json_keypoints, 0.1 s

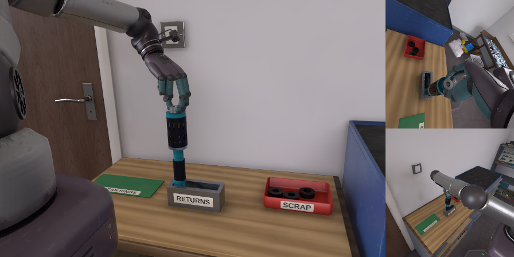R 600 12 290, 2 0 -100, -49 -87 -1, 25, tips 14 27 124, 24 67 125, 6 67 125, -10 42 56, -22 42 51. Base. Camera -117 -279 466, 90 31 -30, 31 -95 -5
{"arm": {"points": [597.7, 11.3, 410.3, 610.6, 31.0, 290.5, 588.9, -7.9, 290.1], "thumb": [14.2, 27.4, 124.2], "index": [24.1, 67.2, 125.5], "middle": [6.0, 66.9, 125.1], "ring": [-10.1, 42.1, 56.1], "little": [-21.9, 41.6, 51.0]}, "base": [0.0, 0.0, 0.000]}

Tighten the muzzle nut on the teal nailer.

{"arm": {"points": [598.7, 11.8, 410.4, 612.4, 18.9, 290.5, 586.0, 4.4, 290.4], "thumb": [16.6, 42.6, 120.4], "index": [22.6, 59.6, 123.4], "middle": [5.5, 59.5, 122.1], "ring": [-10.5, 41.6, 56.2], "little": [-21.5, 41.6, 50.9]}, "base": [-0.2, 0.1, 0.000]}
